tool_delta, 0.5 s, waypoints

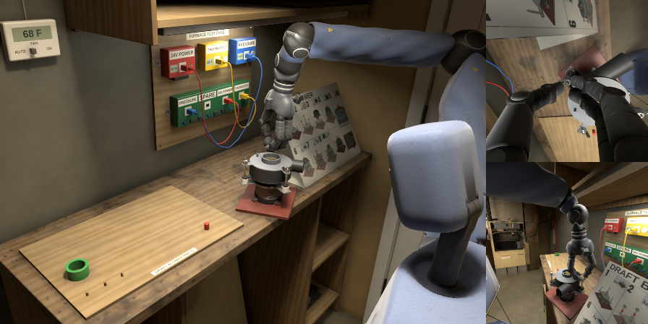R 106 488 1200, -13 99 10, 52 15 -84, 9, tips 0 -17 176, 15 15 178, -15 15 178. Base. Camera 654, 2 42 91, 100 -4 0

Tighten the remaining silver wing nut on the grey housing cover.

R502497500500500547501t500499500i500499500m500500500 B500500500
